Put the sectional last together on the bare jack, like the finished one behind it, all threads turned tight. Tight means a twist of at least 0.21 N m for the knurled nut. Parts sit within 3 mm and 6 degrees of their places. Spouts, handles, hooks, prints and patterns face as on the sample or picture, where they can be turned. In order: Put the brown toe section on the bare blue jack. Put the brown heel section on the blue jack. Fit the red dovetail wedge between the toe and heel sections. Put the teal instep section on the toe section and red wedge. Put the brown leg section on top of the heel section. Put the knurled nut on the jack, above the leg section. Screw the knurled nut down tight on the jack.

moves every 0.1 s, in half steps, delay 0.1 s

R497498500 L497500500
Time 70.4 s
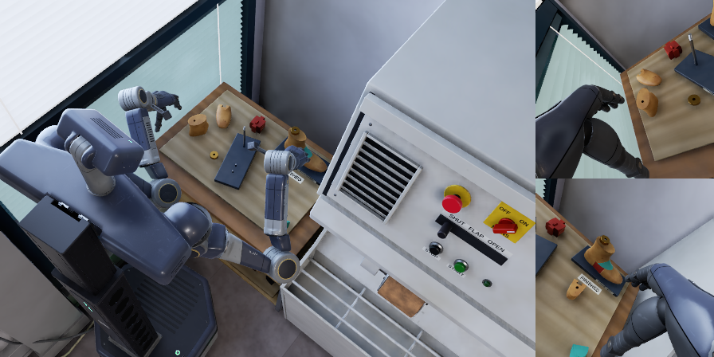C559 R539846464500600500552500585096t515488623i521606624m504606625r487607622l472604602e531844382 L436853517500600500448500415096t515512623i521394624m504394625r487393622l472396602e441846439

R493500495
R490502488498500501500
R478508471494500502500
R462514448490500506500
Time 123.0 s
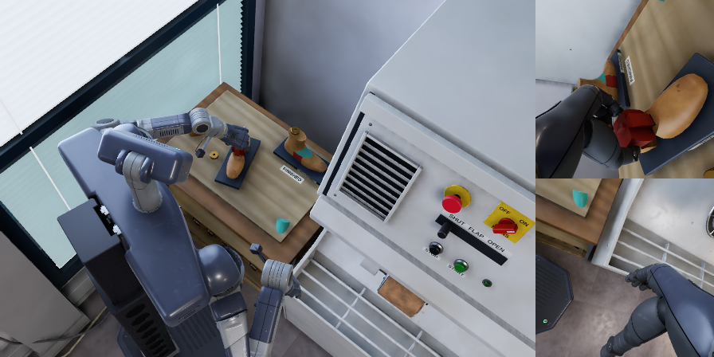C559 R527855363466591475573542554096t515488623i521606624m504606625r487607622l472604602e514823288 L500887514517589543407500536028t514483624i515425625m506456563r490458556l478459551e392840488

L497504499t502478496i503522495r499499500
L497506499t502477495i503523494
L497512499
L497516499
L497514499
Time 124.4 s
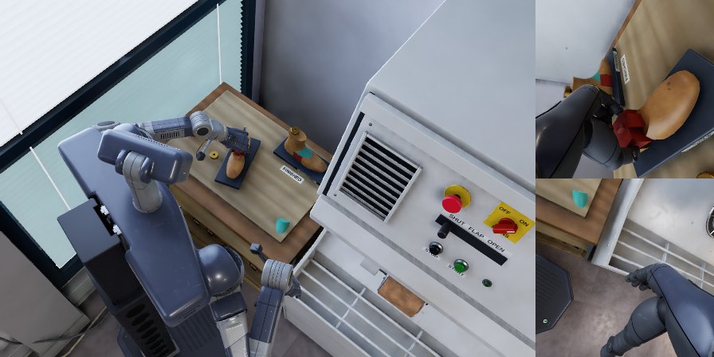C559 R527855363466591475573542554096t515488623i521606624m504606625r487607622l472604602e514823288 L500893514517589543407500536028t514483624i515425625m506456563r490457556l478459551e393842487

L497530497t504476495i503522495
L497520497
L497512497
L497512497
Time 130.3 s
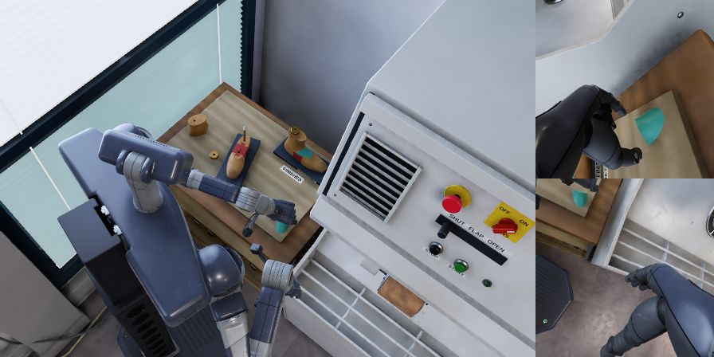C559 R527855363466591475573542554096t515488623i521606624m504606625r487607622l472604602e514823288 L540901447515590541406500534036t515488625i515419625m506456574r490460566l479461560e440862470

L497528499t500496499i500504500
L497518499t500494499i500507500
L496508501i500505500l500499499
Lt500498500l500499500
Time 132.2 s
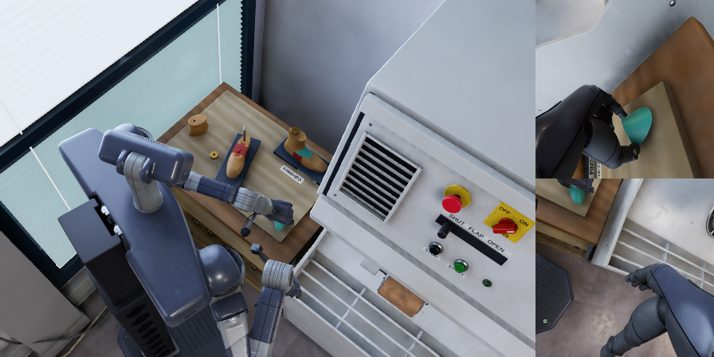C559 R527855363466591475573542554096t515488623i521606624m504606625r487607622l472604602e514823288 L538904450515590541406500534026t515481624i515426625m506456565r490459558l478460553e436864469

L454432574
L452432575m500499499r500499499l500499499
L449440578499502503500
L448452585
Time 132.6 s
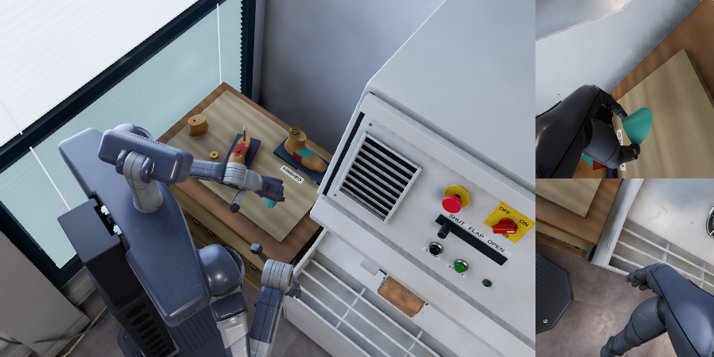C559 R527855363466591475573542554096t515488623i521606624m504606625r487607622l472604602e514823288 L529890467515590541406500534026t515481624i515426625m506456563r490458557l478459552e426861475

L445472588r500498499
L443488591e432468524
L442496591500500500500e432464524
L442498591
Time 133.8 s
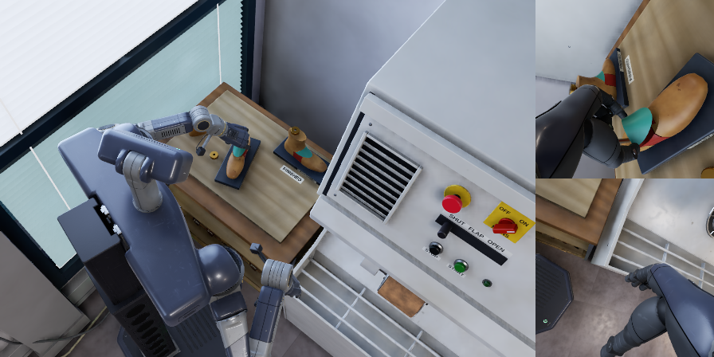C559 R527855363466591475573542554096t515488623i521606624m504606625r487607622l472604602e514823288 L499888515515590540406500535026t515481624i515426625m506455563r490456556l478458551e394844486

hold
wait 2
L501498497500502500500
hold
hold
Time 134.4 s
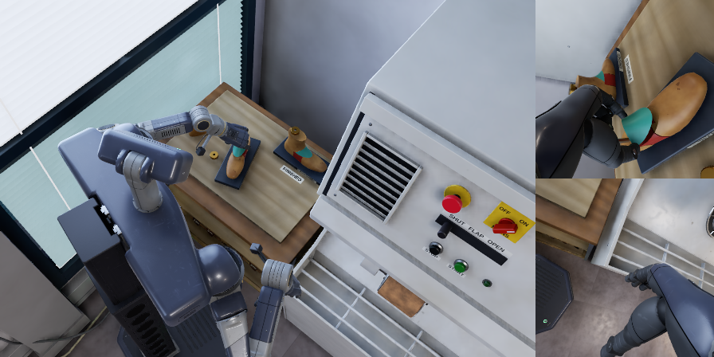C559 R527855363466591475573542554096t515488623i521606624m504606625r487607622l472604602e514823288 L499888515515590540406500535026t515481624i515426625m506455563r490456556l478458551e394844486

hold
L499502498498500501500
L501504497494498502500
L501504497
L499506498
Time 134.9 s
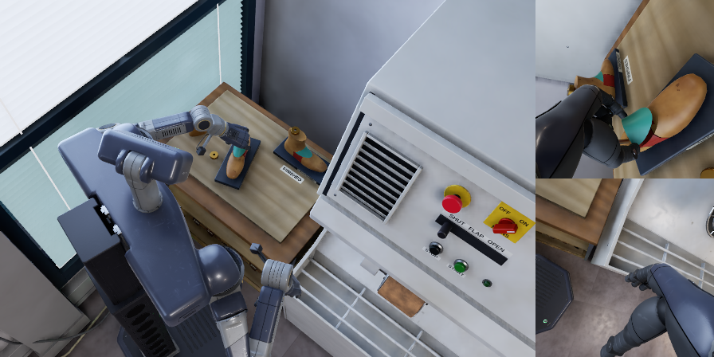C559 R527855363466591475573542554096t515488623i521606624m504606625r487607622l472604602e514823288 L499888514514591539406500535026t515481624i515426625m506455563r490456556l478458551e395844486

L497508499
L497506499
hold
hold
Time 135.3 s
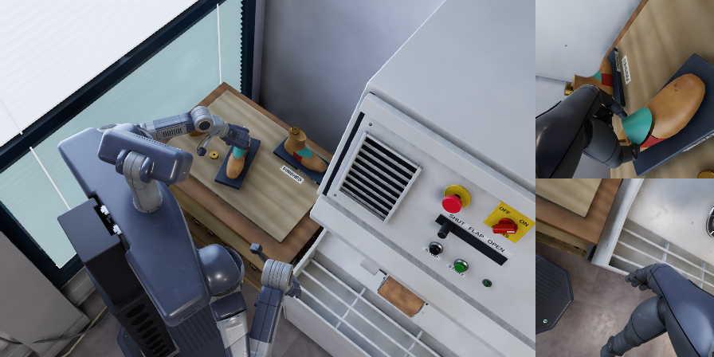C559 R527855363466591475573542554096t515488623i521606624m504606625r487607622l472604602e514823288 L499890514514591538406500535026t515481624i515426625m506455563r490456556l478458551e395844486

hold
L500502500
L500506500
L499506498
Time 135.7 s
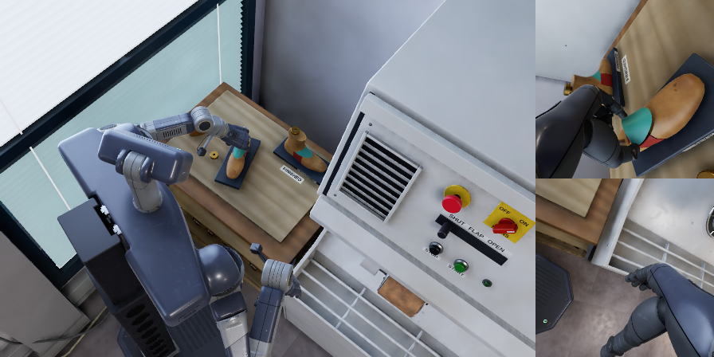C559 R527855363466591475573542554096t515488623i521606624m504606625r487607622l472604602e514823288 L500890514514591538406500535026t515481624i515426625m506455563r490456556l478458551e395844486

Lt501492499i501507499
Lt500497500i500502500
Lt500501500i500499500
Lt500502500i500498500
Lt500503500i500497500
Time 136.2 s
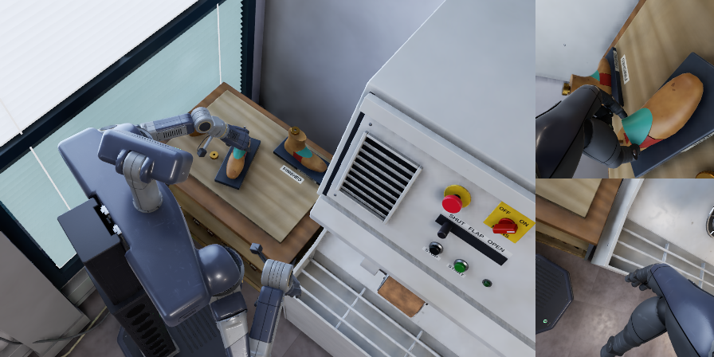C559 R527855363466591475573542554096t515488623i521606624m504606625r487607622l472604602e514823288 L500891514514591538406500535028t514483625i515424625m506455563r490456556l478458551e395845486

Lt500504500i500496500
Lm500500501
Lm500501505r500501502l500500503
Lt501500500i500499500m500500506r500502506l501502505
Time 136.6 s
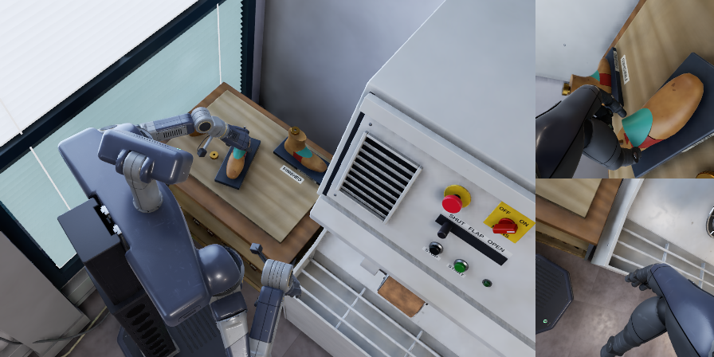C559 R527855363466591475573542554096t515488623i521606624m504606625r487607622l472604602e514823288 L500891514514591538406500535034t514487625i515421625m506455564r490457556l478458551e395845486

Lm500500506r500502504l500501503
Lm500500506r500502506l501502504
Lm500501505r500501505
Ll501501503
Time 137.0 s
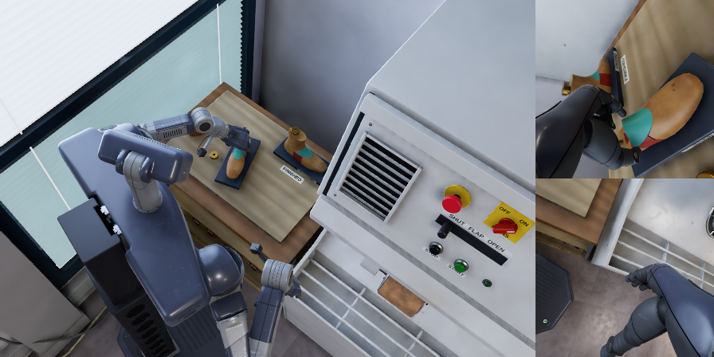C559 R527855363466591475573542554096t515488623i521606624m504606625r487607622l472604602e514823288 L500891514514591538406500535034t515487625i515420625m506456572r490460563l478461557e395845486

Lr500500502
Ll500500501
Ll500500501
L497494499
L497484499
L499462498
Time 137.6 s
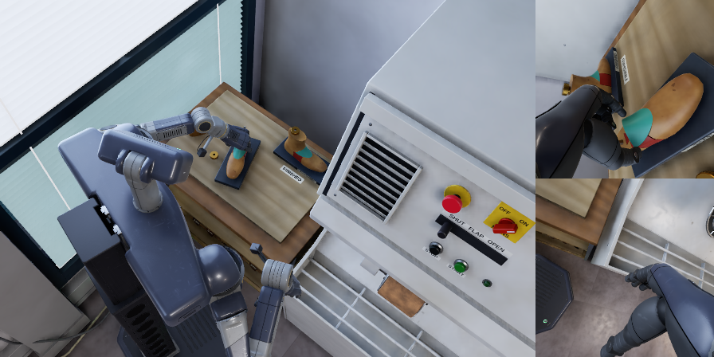C559 R527855363466591475573542554096t515488623i521606624m504606625r487607622l472604602e514823288 L500891514514591538406500535034t515487625i515420625m506457574r490460566l479461559e395845486

L499442498
L499432498e499470526
L500436500
L500456500
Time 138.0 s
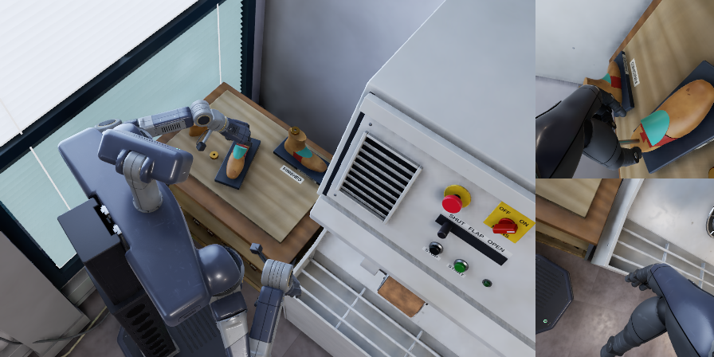C559 R527855363466591475573542554096t515488623i521606624m504606625r487607622l472604602e514823288 L500882514514591538406500535034t515487625i515420625m506457574r490460566l479461560e394840489

L497476499
L497490499
hold
hold
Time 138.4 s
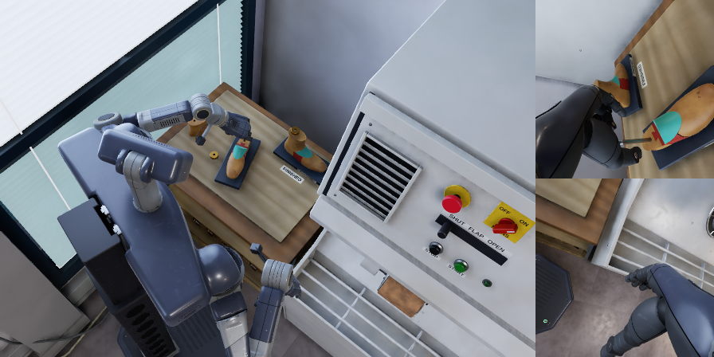C559 R527855363466591475573542554096t515488623i521606624m504606625r487607622l472604602e514823288 L500873514514591538406500535034t515487625i515420625m506457574r490460566l479461560e394838492

Lt500501500i500498500m500500501
Lt500506501i502492501m499499512
Lt500515501i505484501m498485535
Lt500521499i506479499m499463546
Lt500518498i506486499m501443535
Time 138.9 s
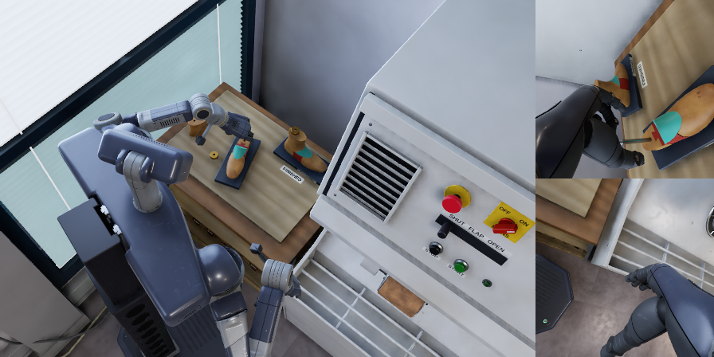C559 R527855363466591475573542554096t515488623i521606624m504606625r487607622l472604602e514823288 L500873514514591538406500535055t515498626i518407627m505450601r490460566l479461560e395838492

Li504492498m502455515
Lm502474501
Lt500501500
Lm500496499
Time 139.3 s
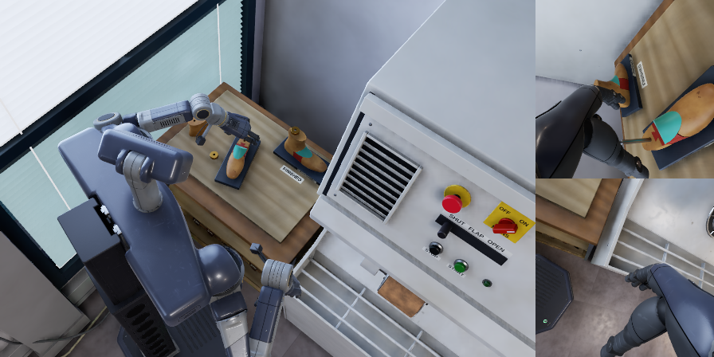C559 R527855363466591475573542554096t515488623i521606624m504606625r487607622l472604602e514823288 L500873514514591538406500535096t515511623i523395624m507396626r490460566l479461560e395838492

hold
L497494499
L496484501500496500500
L493470505498490501500
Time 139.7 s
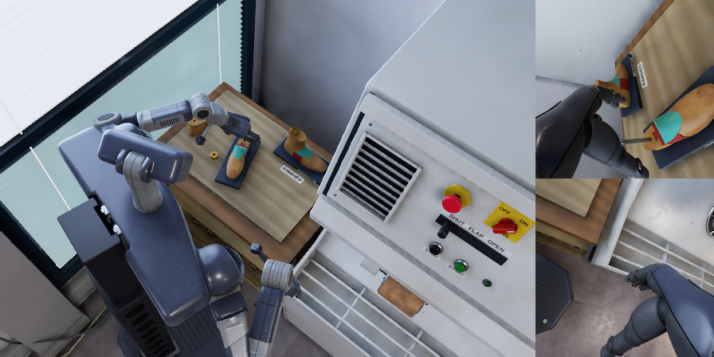C559 R527855363466591475573542554096t515488623i521606624m504606625r487607622l472604602e514823288 L499873514514591538406500534096t515512623i523395624m506394625r490460566l479461560e394838492

L488456507496480501500
L483454511496470501500t500495501i500509501m500506500
L479472514494466502500t500489501i500515501m500512500
L478490514494464500500t500487501i500513500m500512500
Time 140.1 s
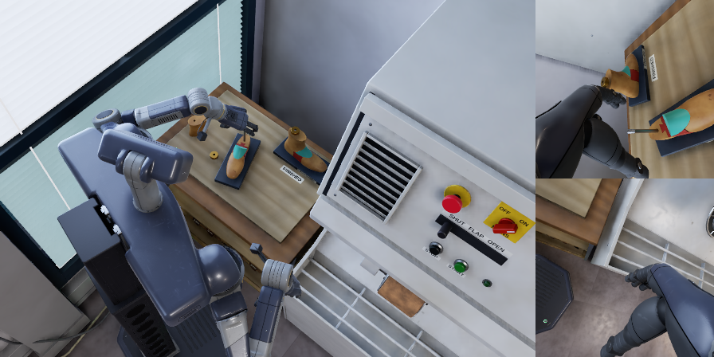C559 R527855363466591475573542554096t515488623i521606624m504606625r487607622l472604602e514823288 L496864517506593537401500517095t515509624i523401625m506398625r490460566l479461560e394835493

L478498514494464500500t500487500i500511500m500512500e495506493
L476498517494464500500t500488500i500505500m500512500e499504496
L476498517496464499500t500495500i500505500m500505500
L478498514496464499500t500496500m500504500
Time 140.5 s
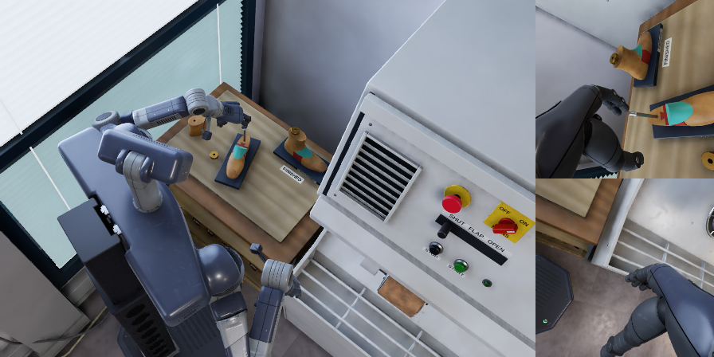C559 R527855363466591475573542554096t515488623i521606624m504606625r487607622l472604602e514823288 L491864520496594533401500489064t515492624i523414625m506414625r490460566l479461560e394837492

L478498514493464498500t500496500m500501500l500500499
L478500514493464498500t499500500l501500500
L476500517495464498500t500499500m500501500l501500500
L476498517495464498500
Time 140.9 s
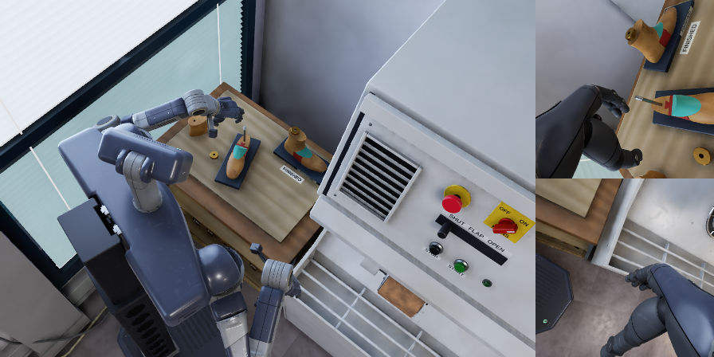C559 R527855363466591475573542554096t515488623i521606624m504606625r487607622l472604602e514823288 L486864524489596526408500462060t515490624i523416625m506415625r490460566l479461559e395840490

L476498515495464498500m500501500
L478500514495464498500e506504500
L478504514497464497500
L476508517497464497500
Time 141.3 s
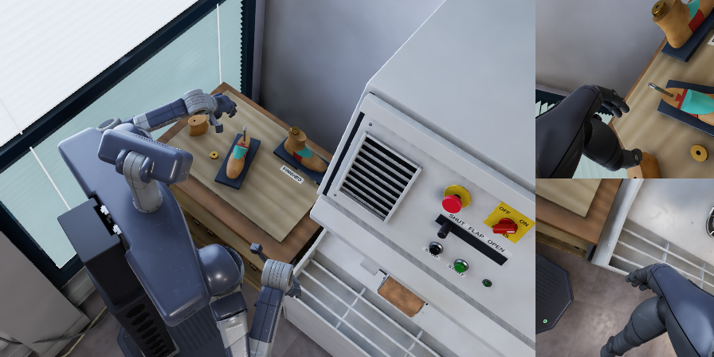C559 R527855363466591475573542554096t515488623i521606624m504606625r487607622l472604602e514823288 L481864527486597519420500440058t515490624i523416625m506416625r490460566l479461559e396842489

L476512517496464495500
L476516515496464495500
L476518515496464495500
L476518515496464495500e505512490
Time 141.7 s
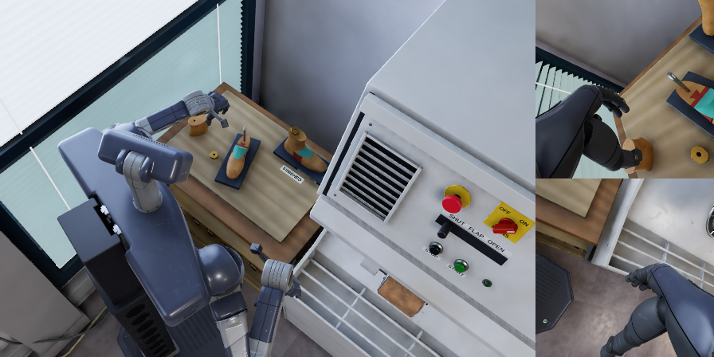C559 R527855363466591475573542554096t515488623i521606624m504606625r487607622l472604602e514823288 L476867530485598512440500420058t515489624i523416625m506416625r490460566l479461559e397845486

L474520516498464494500e505512490
L474520516498464494500e507514489
L476518515498464494500
L476516515499464496500
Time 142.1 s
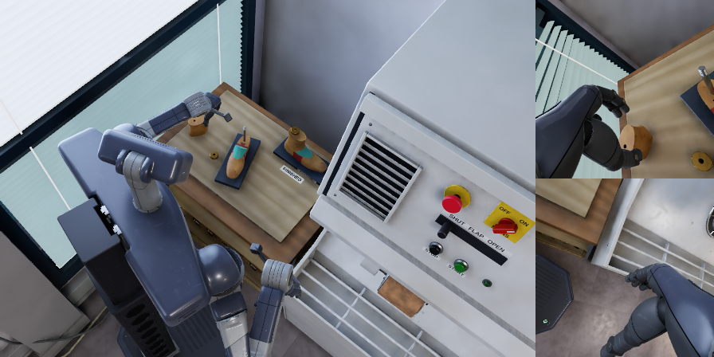C559 R527855363466591475573542554096t515488623i521606624m504606625r487607622l472604602e514823288 L470872534487599504468500405058t515489624i523416625m506416625r490460566l479461559e398849483

L475518513499464496500
L476520515500464494500
L476518515502464493500
L474518516502464493500
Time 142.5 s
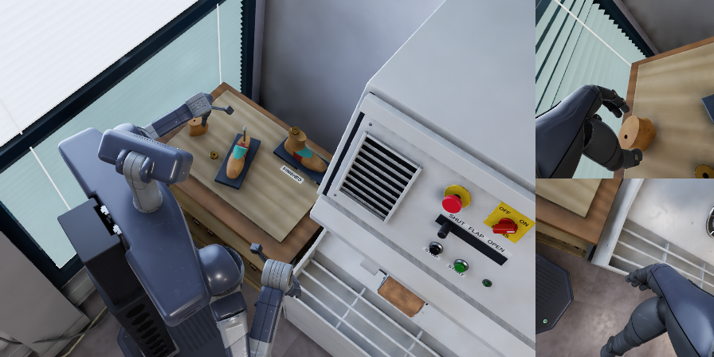C559 R527855363466591475573542554096t515488623i521606624m504606625r487607622l472604602e514823288 L465876538491600500496500400058t515489624i523416625m506416625r490460566l479461559e401852481

L475518513500464494500e509506495
L476518515501464496500e508504497
L476518515502464495500e509506497
L475518513502466495500
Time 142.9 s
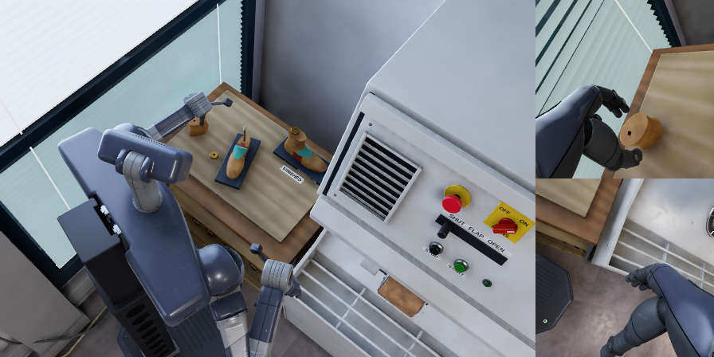C559 R527855363466591475573542554096t515488623i521606624m504606625r487607622l472604602e514823288 L460880541496600499524500403058t515489624i523416625m506416625r490460566l479461559e403854479

L477516513502470495500
L482514509502476495500
L489508504501484497500
L494504502500492500500
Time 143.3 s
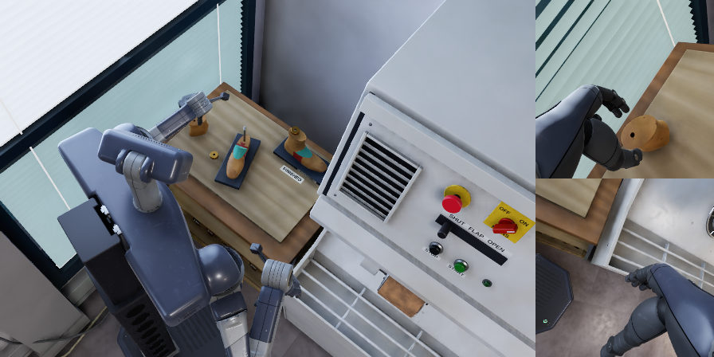C559 R527855363466591475573542554096t515488623i521606624m504606625r487607622l472604602e514823288 L456884544500600500543500409058t515489624i523416625m506416625r490460566l479461559e405856477

hold
hold
L501504497500500500500
L503514497500498500500
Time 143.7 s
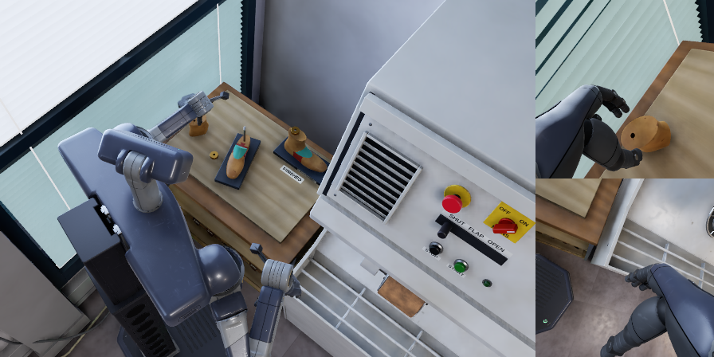C559 R527855363466591475573542554096t515488623i521606624m504606625r487607622l472604602e514823288 L456885544500600500546500411058t515489624i523416625m506416625r490460566l479461559e406856478

L501530497
L499540498
L500538500
L498530501t500496500i500504500m500504500e497504491
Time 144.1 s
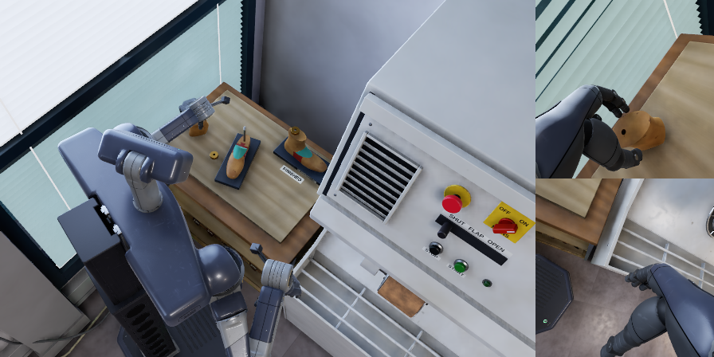C559 R527855363466591475573542554096t515488623i521606624m504606625r487607622l472604602e514823288 L456892544500600500547500412058t515489624i523416625m506416625r490460566l479461559e407858475

L497518499t500488500i500512500m500512500
L499508498i500512500m500512500
L499502498t500498500i500501500m500501500
Lt501492499i500502500m500501499r500500499l500500499
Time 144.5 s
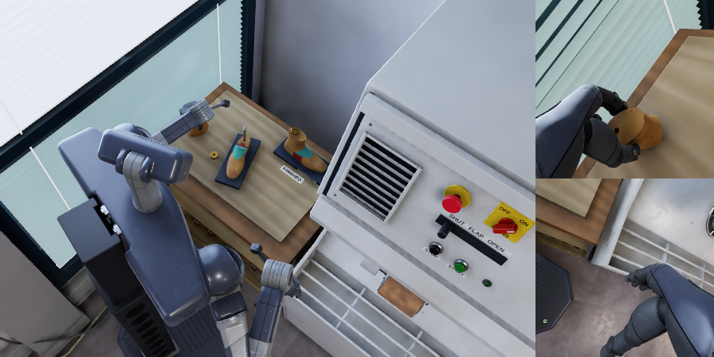C559 R527855363466591475573542554096t515488623i521606624m504606625r487607622l472604602e514823288 L456895544500600500547500412042t515482625i523425626m506426626r490460566l479461559e406858474

Lt502483497i499506499m500505498r500500497l500500497
Lt502480495i499510498m500509497
Lr500500497l501500497
Lt501480495i499513497m500512497r500500497
Li499513498l500500498
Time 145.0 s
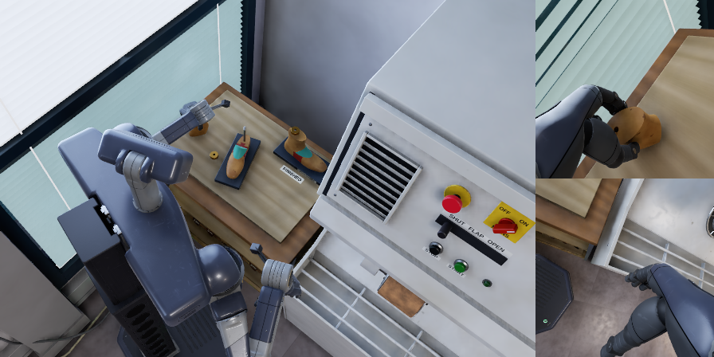C559 R527855363466591475573542554096t515488623i521606624m504606625r487607622l472604602e514823288 L456895544500600500547500412040t515480624i523425625m507426625r491460561l480461555e406859474

Li499512498m499511498r499500497l500500498
Lt502479495l500500498
Lm499510497r500499497l500499498
L499496498501504497500
L503492497501508497500
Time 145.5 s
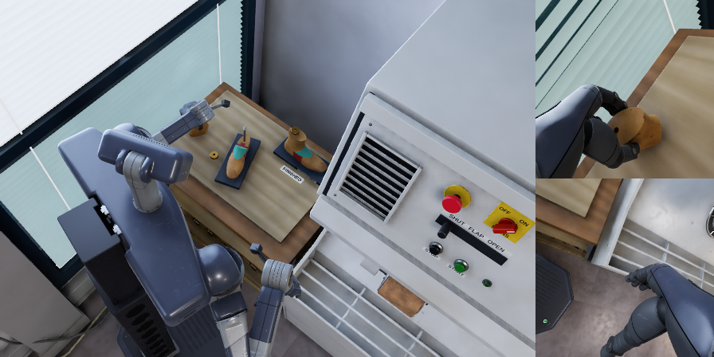C559 R527855363466591475573542554096t515488623i521606624m504606625r487607622l472604602e514823288 L456895544500600500547500412040t515480624i523425625m506426625r490460558l479461553e406859474

L512480493500518500500r499499499l500499499
L517468489501528502500
L521460488500534500500
L523458487500536500500r500499499l500499499e480488509
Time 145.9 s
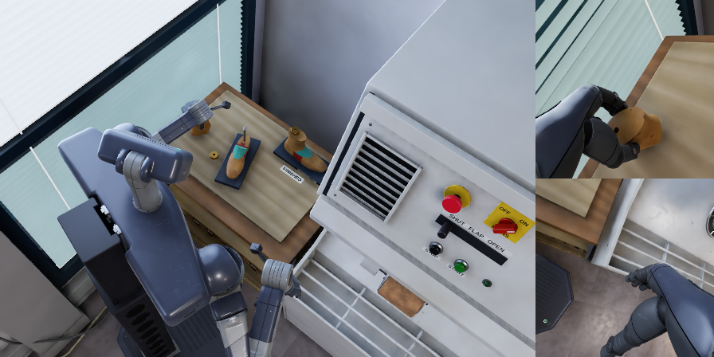C559 R527855363466591475573542554096t515488623i521606624m504606625r487607622l472604602e514823288 L459892543500600500534500406040t515480624i523425625m506426625r490459557l478459552e405858473

L523458487500538500500e479486514
L521458488500536500500e483486512
L523458487500536500500e486484514
L523458487500536500500e485482516
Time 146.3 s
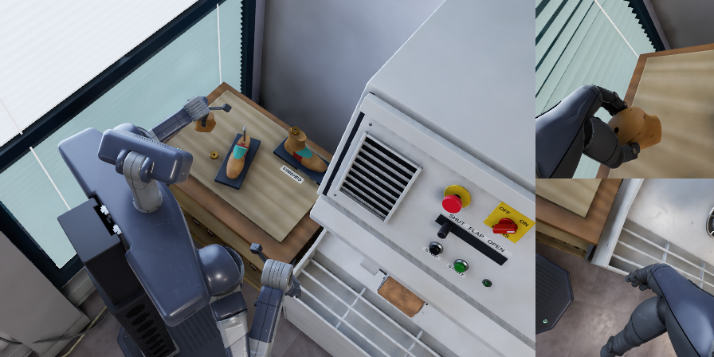C559 R527855363466591475573542554096t515488623i521606624m504606625r487607622l472604602e514823288 L464883540500600500507500400040t515480624i523425625m506426625r490458556l478458551e401856475

L523458487499536498500
L523456487499536498500
L523456487500536500500
L523458487500538500500
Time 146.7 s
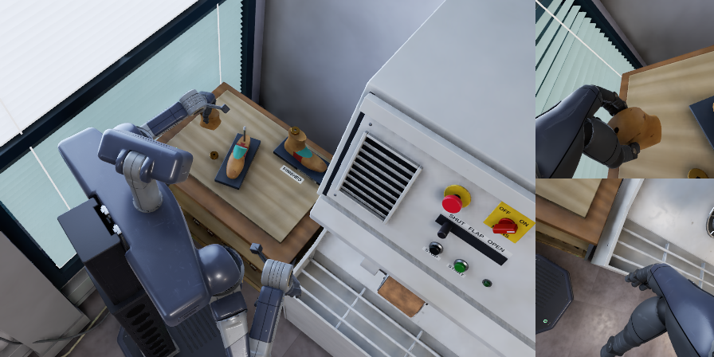C559 R527855363466591475573542554096t515488623i521606624m504606625r487607622l472604602e514823288 L470873538500600500478500402040t515480624i523425625m506426625r490458556l478458551e398852479

L523458487500538500500
L521458486499536498500t500479495r500499500e490472525
L521458486499536498500e491470527
L523458487500536500500e497472527
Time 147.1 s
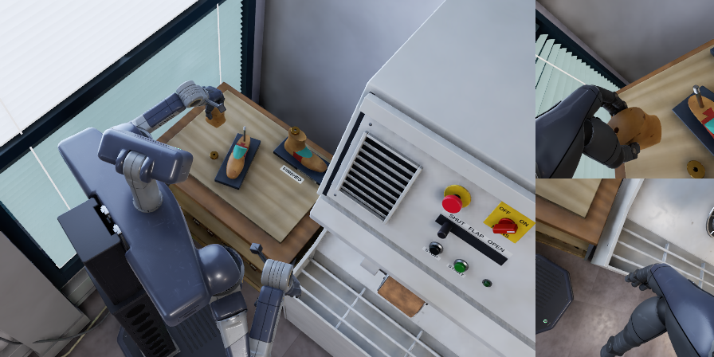C559 R527855363466591475573542554096t515488623i521606624m504606625r487607622l472604602e514823288 L475864535500600500451500413040t515480624i523425625m506426625r490458556l478458551e396846485

L523458487500536500500e501472527
L523460487500536500500e501472527
L523468487499536498500e502476523
L523478487499536498500
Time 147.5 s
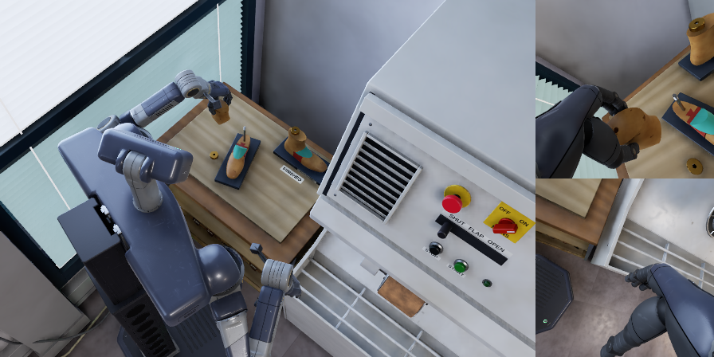C559 R527855363466591475573542554096t515488623i521606624m504606625r487607622l472604602e514823288 L481856532499600500429500430040t514480624i523425625m506426625r490457556l478458551e396840491

L521488488502536499500
L521494488500536500500
L523498487500536500500
L523498487500536500500
